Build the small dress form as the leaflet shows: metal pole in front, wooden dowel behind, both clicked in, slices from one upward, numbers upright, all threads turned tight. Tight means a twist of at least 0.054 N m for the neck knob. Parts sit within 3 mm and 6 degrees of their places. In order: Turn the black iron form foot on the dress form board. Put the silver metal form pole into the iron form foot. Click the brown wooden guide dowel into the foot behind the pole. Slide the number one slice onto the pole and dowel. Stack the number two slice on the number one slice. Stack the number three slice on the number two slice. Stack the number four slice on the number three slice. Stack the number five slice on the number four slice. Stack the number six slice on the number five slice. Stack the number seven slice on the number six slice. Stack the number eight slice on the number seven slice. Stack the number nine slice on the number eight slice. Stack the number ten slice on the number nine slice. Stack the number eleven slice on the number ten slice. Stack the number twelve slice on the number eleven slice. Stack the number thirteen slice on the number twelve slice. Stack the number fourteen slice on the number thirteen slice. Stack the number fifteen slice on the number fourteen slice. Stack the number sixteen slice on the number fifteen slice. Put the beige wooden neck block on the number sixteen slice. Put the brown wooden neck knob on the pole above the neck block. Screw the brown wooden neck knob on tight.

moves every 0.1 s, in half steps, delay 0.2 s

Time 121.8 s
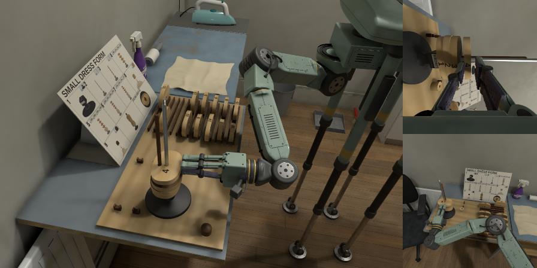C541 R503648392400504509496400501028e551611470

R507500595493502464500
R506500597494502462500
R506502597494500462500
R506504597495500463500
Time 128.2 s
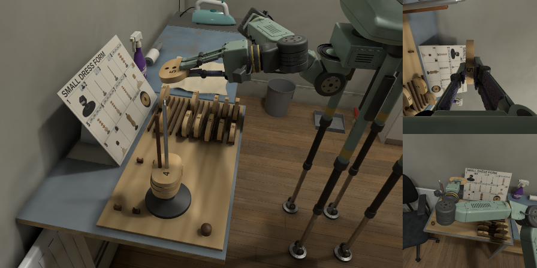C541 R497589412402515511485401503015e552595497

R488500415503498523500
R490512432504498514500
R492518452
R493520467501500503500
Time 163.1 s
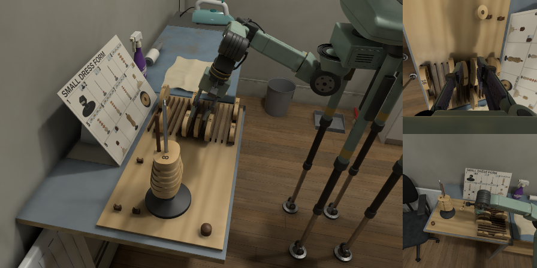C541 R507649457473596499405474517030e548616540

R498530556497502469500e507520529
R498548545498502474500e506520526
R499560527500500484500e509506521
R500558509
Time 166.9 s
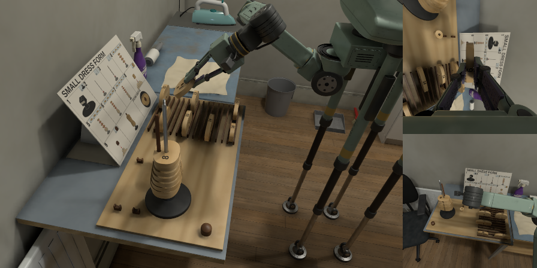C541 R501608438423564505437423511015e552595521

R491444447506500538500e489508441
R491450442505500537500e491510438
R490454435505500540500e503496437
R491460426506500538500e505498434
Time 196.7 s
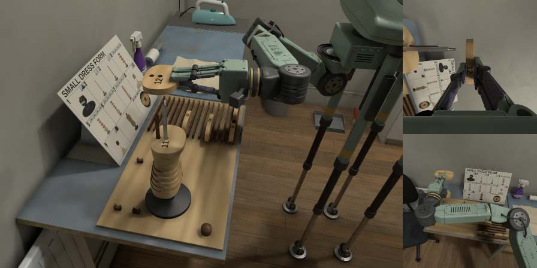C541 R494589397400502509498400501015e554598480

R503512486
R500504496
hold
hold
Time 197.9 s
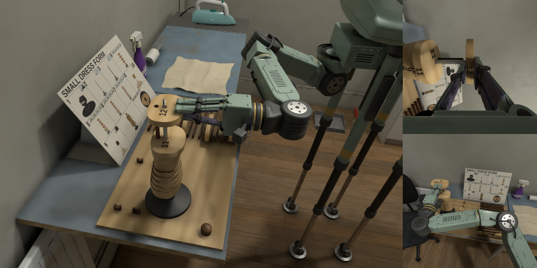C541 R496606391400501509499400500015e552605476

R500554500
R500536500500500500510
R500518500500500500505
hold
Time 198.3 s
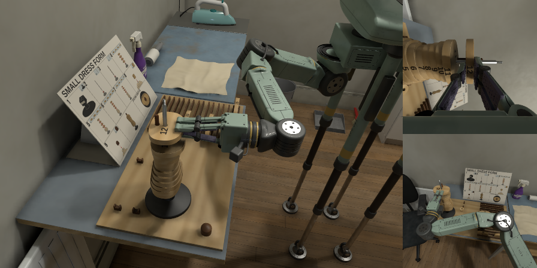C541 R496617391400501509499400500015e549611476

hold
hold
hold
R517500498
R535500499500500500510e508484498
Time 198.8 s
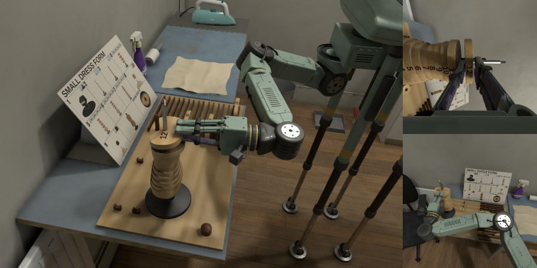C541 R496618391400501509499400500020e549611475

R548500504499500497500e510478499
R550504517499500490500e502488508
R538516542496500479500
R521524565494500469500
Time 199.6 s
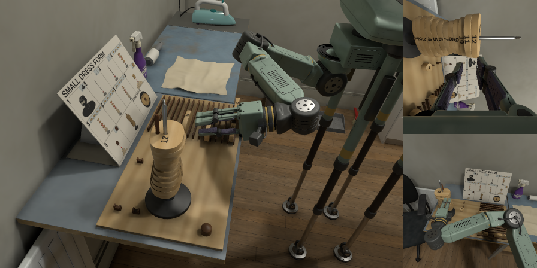C541 R510624408405529507471404505030e545609491

R490530572495502460500e491502578
R489530569495502460500e493508574
R487530568494502462500e499502575
R485530567494502462500e502504574
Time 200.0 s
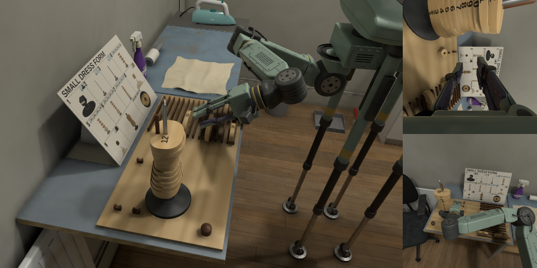C541 R508630423416555505446416509030e543611507

R485528565495500463500e504508566
R483530564496500461500e509504567
R482528565495502460500e509510562
R485526565495502463500e505520553
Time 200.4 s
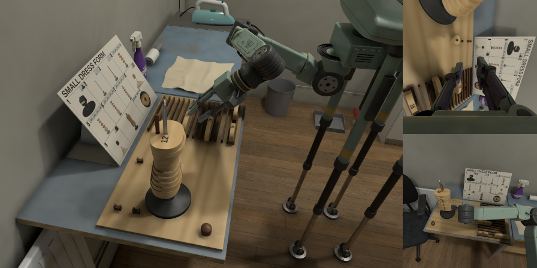C541 R505637438436576503424436513030e544612524

R486528563495502463500e510510551
R484528562495502463500e512508548
R483528564497502464500e510510540
R485528565496502461500e514502537
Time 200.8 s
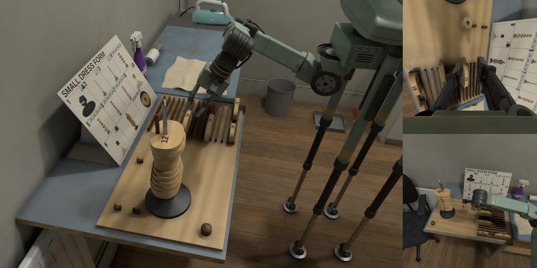C541 R501643452460592500410460516030e546615535

R486526563495502463500e508508527
R484528562497502464500e506508522
R485544556498502467500e507506520
R489556544498502474500
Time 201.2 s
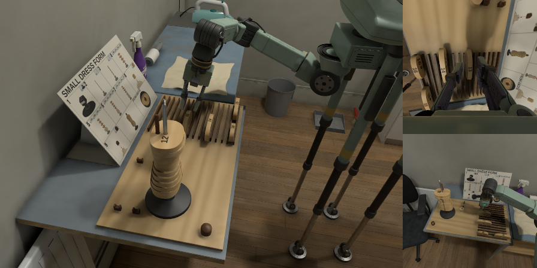C541 R498649466487599497402488518030e548616542

R495562525499500486500
R498562508
R500548500
R500534500
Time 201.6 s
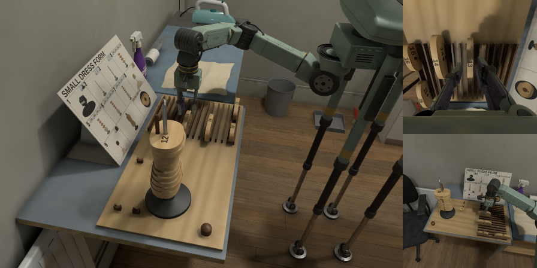C541 R496664472500600496402500518030e548622545

R500518500
R500506500
hold
hold
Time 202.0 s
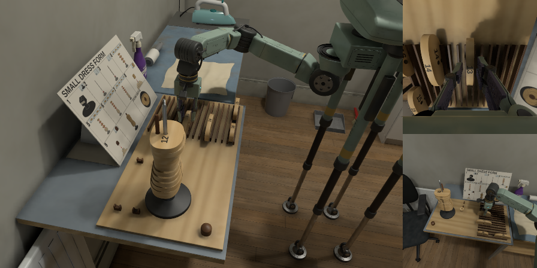C541 R496667472499600497402500518030e548624546

R500500500500500500470
hold
hold
hold
hold
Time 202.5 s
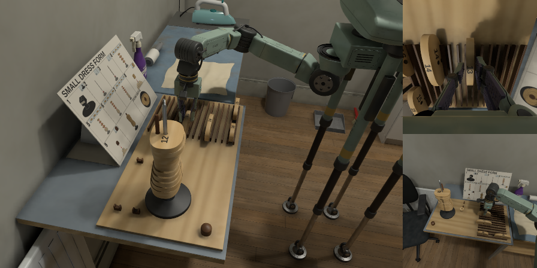C541 R496667472499600497402500518016e548624546

hold
hold
hold
R500490500
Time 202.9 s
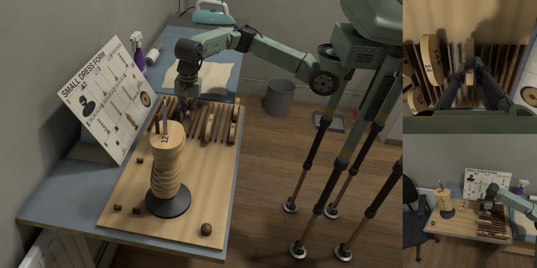C541 R496667472499600497402500518015e548624546

R500474500
R500450500
R500424500
R500410491502500505500
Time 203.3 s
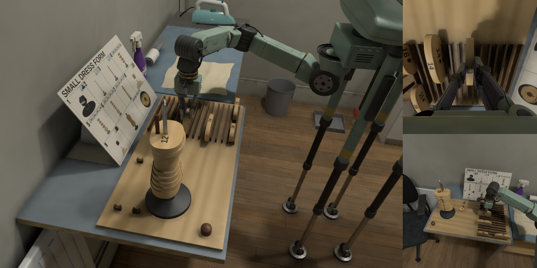C541 R496661472499600496402500518015e548621545

R497410476502500517500
R496418461503500527500
R498428451504498534500
R498436446503498536500
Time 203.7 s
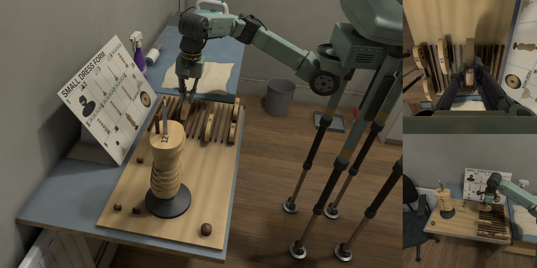C541 R496642467488599498402489518015e550610540

R497438443503498536500
R496436445504498539500e504470468
R496436445504498539500e496484466
R496438445505498537500e500480463
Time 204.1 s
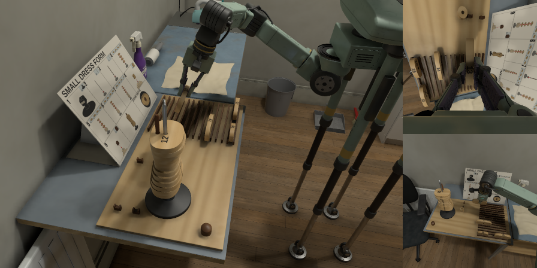C541 R495628455461592501409462516015e552601534

R497438443505498537500e498482458
R498438446505498537500e497488457
R496436445505498537500e495492451
R496436445506498538500e496492450
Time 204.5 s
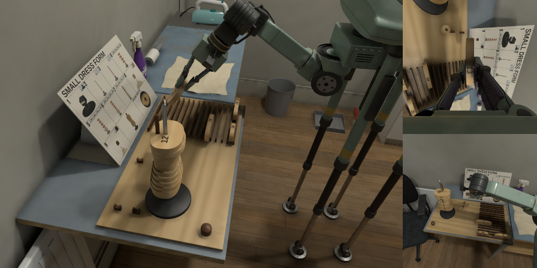C541 R494614443437578503423437513015e551597524

R497438443505500540500e495496447
R497440443504500539500e498496446
R498444442505498537500e498500446
R500446438506498538500e498500442
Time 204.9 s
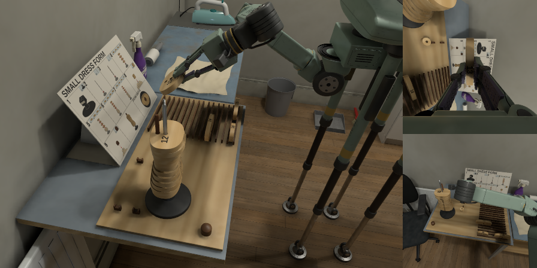C541 R494600431418557505444418510015e550596512

R501450436506500538500e497506439
R499458436506500538500e502506439
R500468429505500540500e508500440
R502480426506500538500e511498440
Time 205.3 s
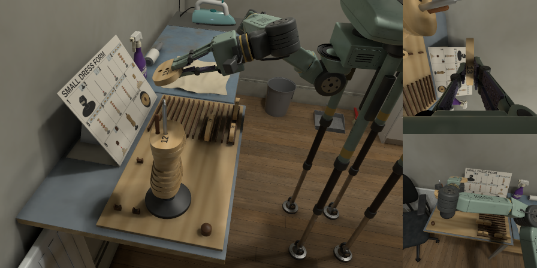C541 R494589417405532507469405505015e550597498

R504494422507500536500
R502510426506500531500
R501520436503498520500
R502524451501498510500
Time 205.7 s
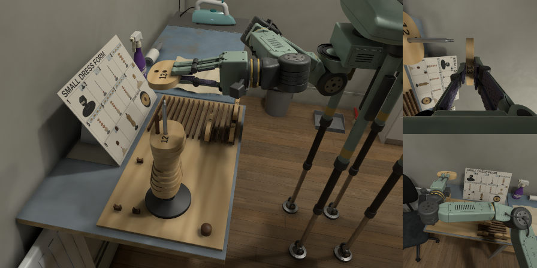C541 R494587400401505509495400501015e553597484

R502522464
R500518475
hold
hold
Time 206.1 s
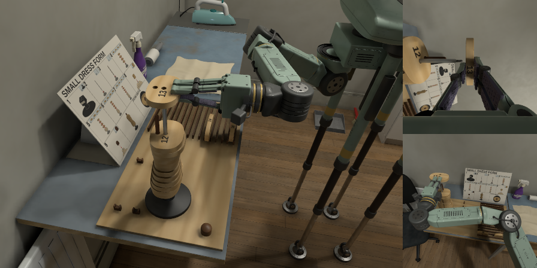C541 R494592392400501509499400500015e554601476

hold
R502512501
R503524499
R500530500
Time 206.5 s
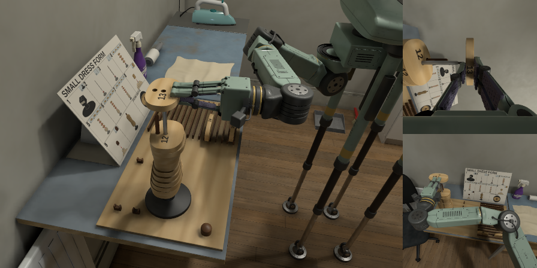C541 R494593391400501508499400500015e553601476

R498534499
R500542500
R500552500
R499556502
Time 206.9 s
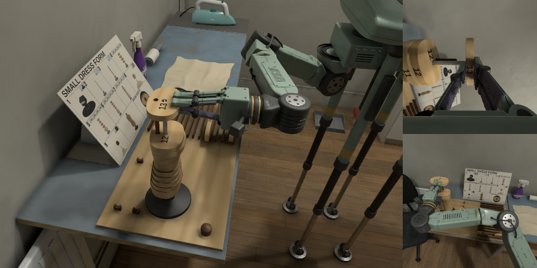C541 R495601391400501508499400500015e552604476

R499552502
R500542500
R500532500498500499510
R500518500498500499505
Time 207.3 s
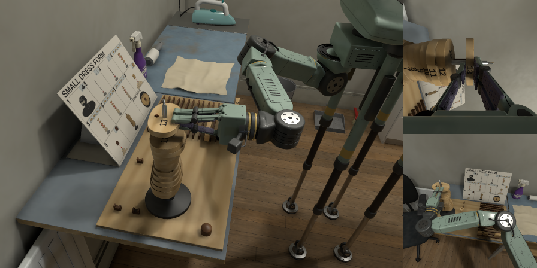C541 R494612391400501508499400500015e550609477

hold
hold
hold
hold
R514500499
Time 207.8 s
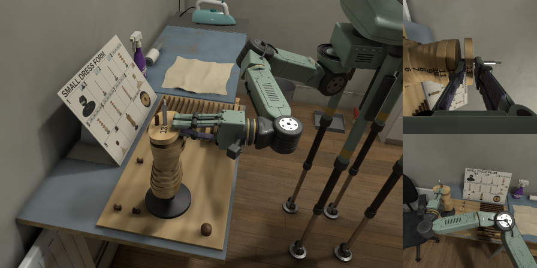C541 R494614391400501508499400501020e549610477

R531500497
R549498498
R555498503499500497510
R544504527499500486500
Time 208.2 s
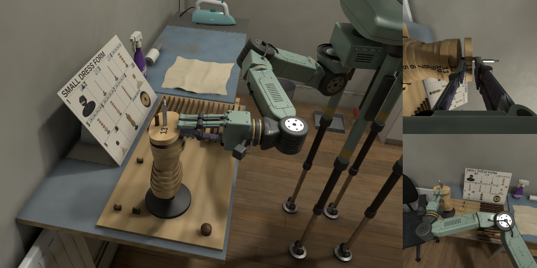C541 R500614391400501508499400501020e550609476

R526510556497500476500
R514512574496500470500
R505516581494502465500
R501518581494502462500
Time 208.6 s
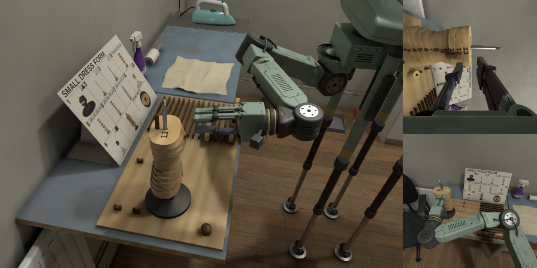C541 R508616401402516507484401503030e547607485

R496520578494502462500
R491522573494502465500e488510571
R490526568494502465500e497498571
R491528566495502463500e497504571
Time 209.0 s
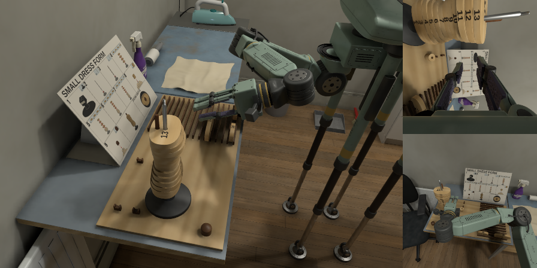C541 R508620418410542506458409507030e544609501

R493528562495500463500e500504566
R495532559495500463500e503502564
R496532557495502463500e507498561
R498534556495502463500e509498558
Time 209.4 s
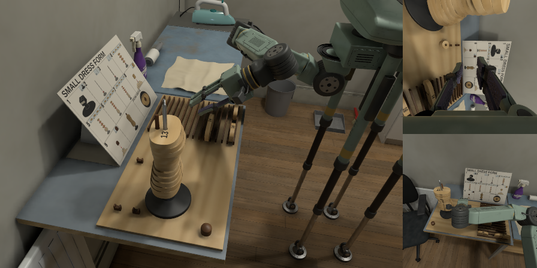C541 R506626432425565504435425511030e544610516

R502534554494502465500e507510554
R506536556495502463500e509508553
R509536553495502463500e510508549
R512538552495502463500e510512549
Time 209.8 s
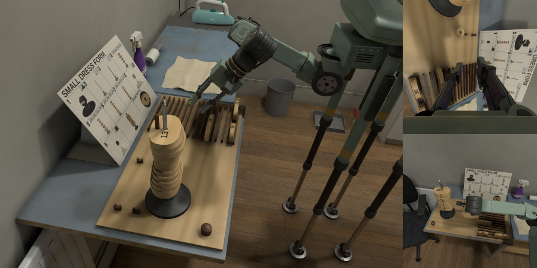C541 R507634444445584502417446514030e546611529

R515540552497502464500e514508549
R518542554497502464500e511514545
R524542552497502464500e512514544
R526544551497502464500e516512545
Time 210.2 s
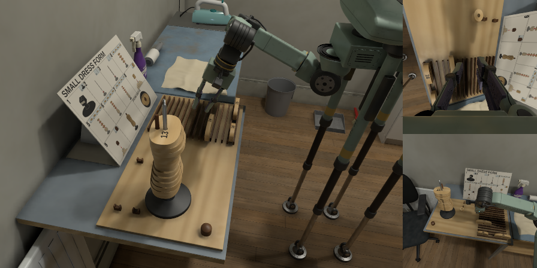C541 R510643456470595499406470517030e548613540

R527544547496502466500e513518539
R524556539498502471500e513514535
R518570529498500478500e511514529
R509568517500500488500
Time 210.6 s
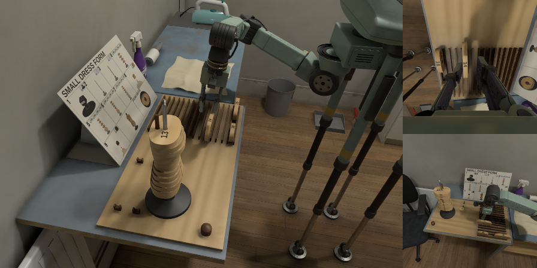C541 R516654466494600497402495519030e552616549

R502558505
R500544500
R500532500
R500516500
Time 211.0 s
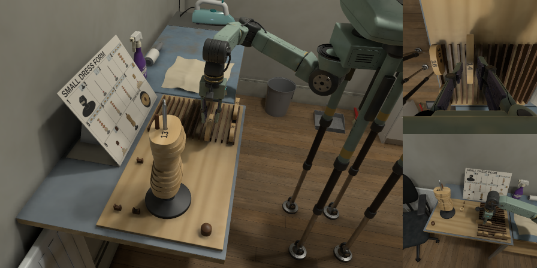C541 R517667468499600497402500519030e552621552

R500506500
hold
hold
R500500500500500500470
hold
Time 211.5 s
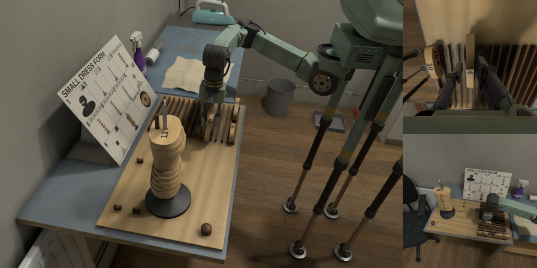C541 R517669468499600497402500519030e552622552

hold
hold
hold
hold
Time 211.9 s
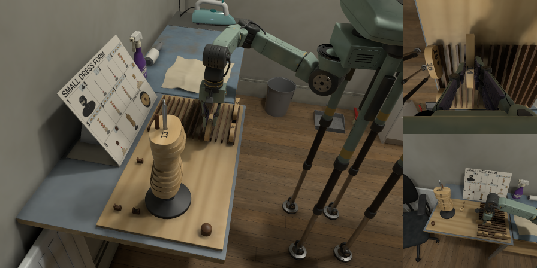C541 R517669468499600497402500519015e552622552

hold
hold
R500496500
R500482500
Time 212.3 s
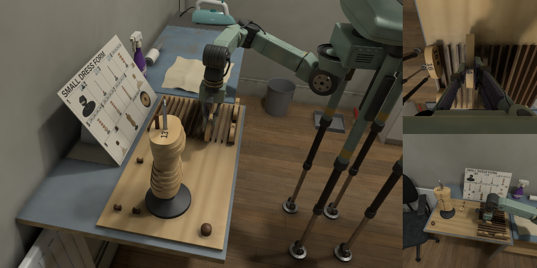C541 R517669468499600497402500519015e552622552

R500464500
R500436500
R499414497
R497406485501500510500
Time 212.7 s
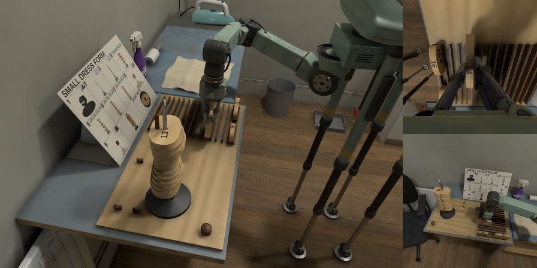C541 R517661468499600497402500519015e552618551

R491412470502498522500
R486422460503498531500
R484432455503498536500
R484434450504498539500
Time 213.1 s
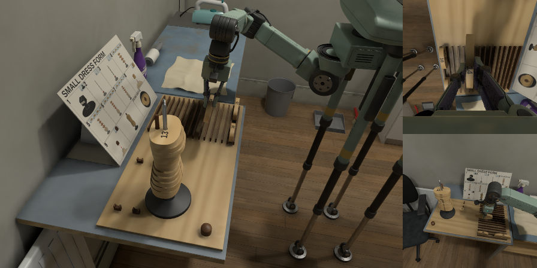C541 R515642462485599498403486518015e554606545

R484432450504498539500e500466459
R485434453505498537500e492482457
R483434452504498539500e489488450
R483434452505498537500e491486449
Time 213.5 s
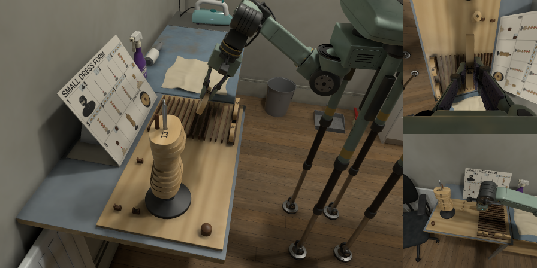C541 R512627452458591501410458515015e554598536

R484434450505500537500e499476452
R485432448504500539500e499480449
R484434450505498540500e499486449
R483436449506498538500e495494447
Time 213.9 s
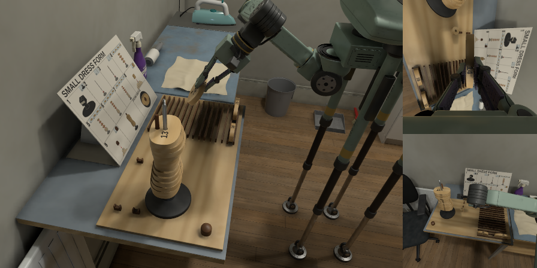C541 R508612441434575503426435513015e553594524

R484436447505498537500e498492446
R483440445504500539500e497498443
R481442444505500540500e493508439
R481450439506498538500e493510439
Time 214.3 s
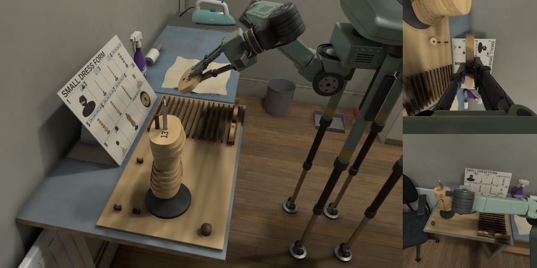C541 R504598429416554506447416510015e553593512

R479456435506498538500e496510438
R479464431506500538500e498512437
R476476427506500538500e504510436
R475492422506500538500e506510435
